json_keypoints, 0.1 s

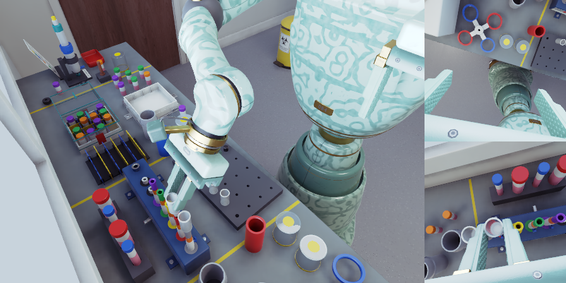R 648 17 201, 54 -4 -84, -7 -100 0, 21. L 445 258 410, 0 0 -100, 0 -100 0, 110. Base. Camera 768 296 657, -41 -55 -73, -77 64 -4
{"right": {"points": [582.8, 21.8, 302.1, 649.5, 37.6, 201.4, 646.5, -3.6, 201.4]}, "left": {"points": [444.6, 257.7, 530.3, 444.6, 192.7, 410.3, 444.5, 322.7, 410.3]}, "base": [0.0, 0.0, 0.000]}

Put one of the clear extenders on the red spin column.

{"right": {"points": [581.2, 22.2, 297.5, 647.8, 36.2, 196.9, 645.1, -1.1, 196.9]}, "left": {"points": [444.7, 257.6, 530.2, 444.7, 192.6, 410.2, 444.6, 322.6, 410.2]}, "base": [0.0, 0.1, 0.000]}
